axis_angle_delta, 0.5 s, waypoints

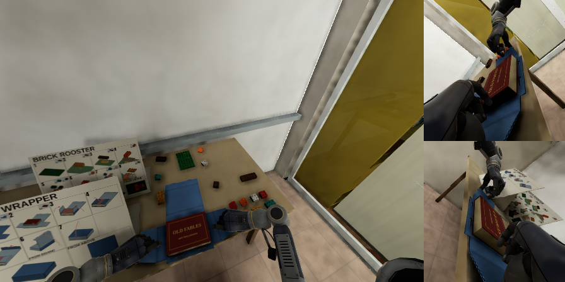R 357 -70 785, 22 40 -89, -1 91 41, 38, tips 15 11 114, 15 83 115, 6 43 74, -10 40 66, -21 39 59. L 301 211 784, 34 -30 -89, -39 82 -42, 38, tips 15 -11 114, 15 -83 114, 6 -44 74, -10 -40 66, -21 -39 60. Base. Camera 117 -6 1444, 79 -6 -61, -7 -100 0

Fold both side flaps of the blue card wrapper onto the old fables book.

right position: -0.1 0.2 0.4; rotation: 0.06 -0.88 0.47 1.1; gripper: 3.9; thumb: 0.0 -0.2 0.3; index: 0.0 0.3 0.5; middle: 0.0 0.0 0.1; ring: 0.0 0.0 0.0; little: 0.0 0.0 0.1
left position: 0.0 -0.2 0.4; rotation: -0.22 -0.97 -0.08 0.2; gripper: 3.9; thumb: 0.0 0.2 0.3; index: 0.0 -0.3 0.4; middle: 0.0 0.0 0.0; ring: 0.0 0.0 0.0; little: 0.0 0.0 0.0
base: 0.0 0.0 0.0
